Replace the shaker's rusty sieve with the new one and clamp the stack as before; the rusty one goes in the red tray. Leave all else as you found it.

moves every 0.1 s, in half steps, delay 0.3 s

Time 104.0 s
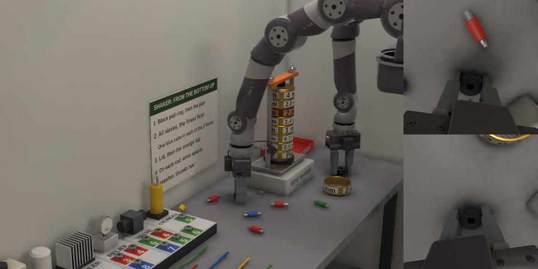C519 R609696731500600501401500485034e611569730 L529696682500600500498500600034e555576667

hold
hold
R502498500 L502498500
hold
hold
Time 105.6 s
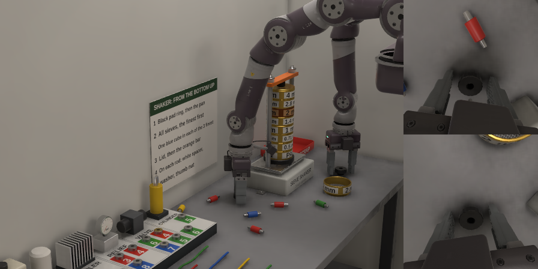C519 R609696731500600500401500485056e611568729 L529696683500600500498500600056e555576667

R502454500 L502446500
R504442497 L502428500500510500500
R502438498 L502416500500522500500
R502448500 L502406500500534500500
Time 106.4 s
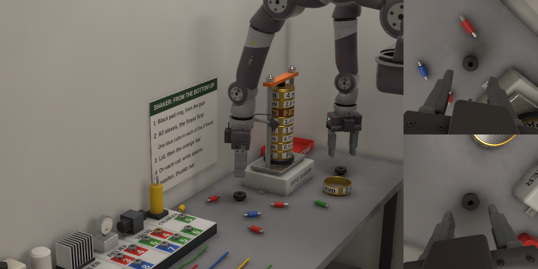C519 R609680731500600501401500485056e612553729 L529671682499600500522500598056e554550667

L502394498498554498500
L502394500498554498500
L502392500500554498500
L504392499500554500500
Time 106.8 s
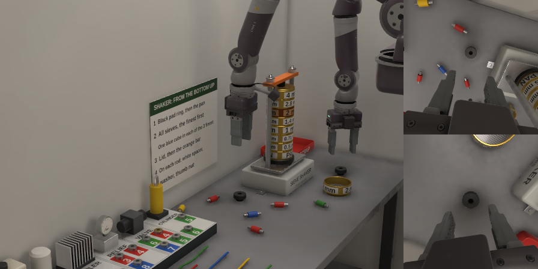C519 R609679731500600500401500485056e612552729 L529649682499600500557500582048e559530664

L502392500498554500500
L507394505498556498500
L517398515498560498500
L532414531498564498500
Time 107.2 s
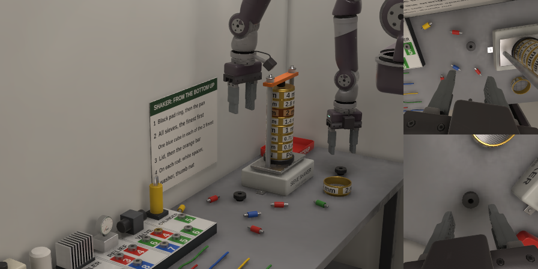C519 R609679731500600500401500485056e612552729 L529623683499600500587501549048e566513660

L547432551498568500500
L562458567500566500500
L569478576500560498500
L572492579500556498500
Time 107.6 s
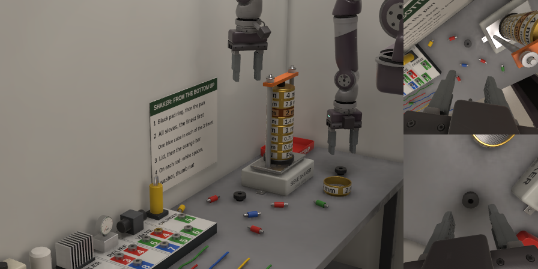C519 R609679731500600500401500485056e612552729 L536607691499600500600501505048e576503659

L572498579500554500500
L567500572500550500500
L559498563500544498500
L544498547502534498500
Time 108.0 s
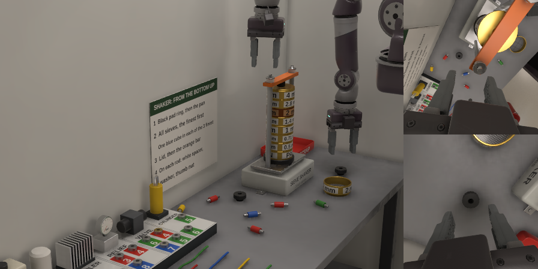C519 R609679732500600500401500485056e612552729 L551606707499600499594501465048e584502667

L530500532502522500500
R500498498 L517500515502510500500
hold
hold
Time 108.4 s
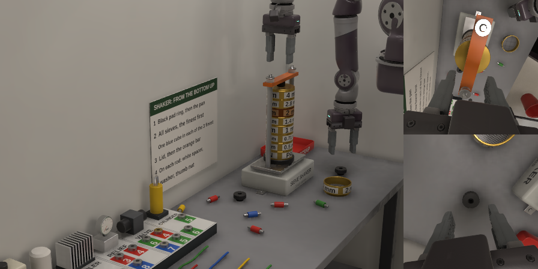C519 R609679732500600500401500485056e612552729 L559606716499600500584500446048e588503672

hold
hold
L502508498500502500500
L502520498
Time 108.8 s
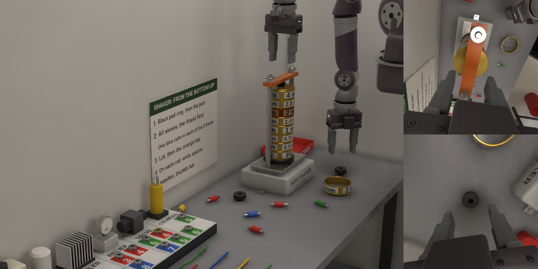C519 R609679731500600500401500485056e612552729 L559606717500600500584500446048e589503672

L502536498
L502544498
L502542498
L502532500
L502526498
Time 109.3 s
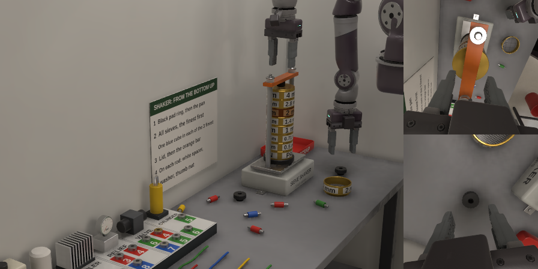C519 R609679731500600500401500485056e612552729 L559613716500600500583500445048e587507675

L504520497
L502510498
hold
hold
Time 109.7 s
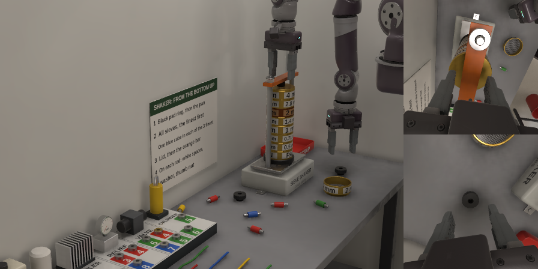C519 R609679732500600500401500485056e612552729 L559619716500600500583500445048e585510677

L502498498500500500471
hold
hold
hold
